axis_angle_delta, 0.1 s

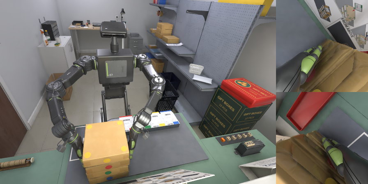R 645 -171 922, 9 93 -36, 19 -37 -91, 31, tips 56 104 74, 29 144 96, 6 155 100, -16 146 96, -39 123 85. L 647 -61 922, 7 -94 -34, -19 -34 92, 29, tips 55 -104 74, 28 -143 98, 6 -153 102, -16 -144 99, -40 -124 84. Base. Camera 1087 -100 1612, -79 23 -57, 24 97 6

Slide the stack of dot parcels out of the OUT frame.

right position: -0.1 5.1 0.7; rotation: 0.97 -0.14 0.21 3.9; gripper: 1.5; index: -0.1 -0.8 0.7; middle: -0.1 -1.2 1.2; ring: 0.2 -1.1 1.1; little: -0.2 -0.2 0.2
left position: -0.1 2.5 0.6; rotation: -0.91 -0.22 -0.34 2.4; gripper: 1.4; thumb: 0.0 0.0 0.0; index: 0.0 0.4 0.5; middle: 0.2 0.9 0.9; ring: -0.3 0.4 0.3; little: 0.0 0.0 0.0
base: 0.0 0.0 0.0
